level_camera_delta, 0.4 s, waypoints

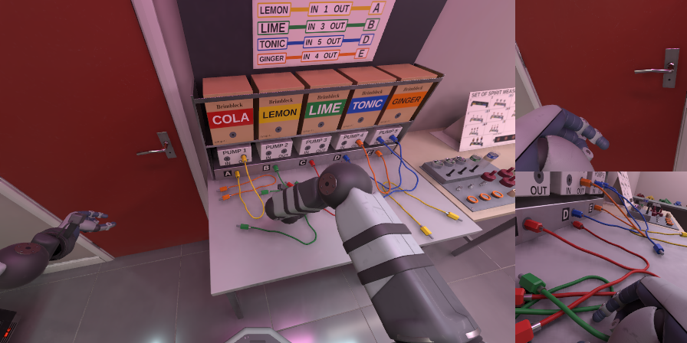R 174 637 453, -9 80 59, 99 -1 17, 15, tips 13 20 104, 13 59 106, 5 36 62, -8 34 56. L -410 460 268, 36 76 53, 82 1 -57, 17, tips 13 -19 104, 13 -60 105, 5 -36 62, -8 -34 55. Base. Head 0 45. Camera 649, 0 71 71, 100 0 0

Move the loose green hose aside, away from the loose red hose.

R500505499500501501501t499499500i500500500m499500500r500500499 L500500500500500500501t500500500i500500500m500500500r500500500 B500500500
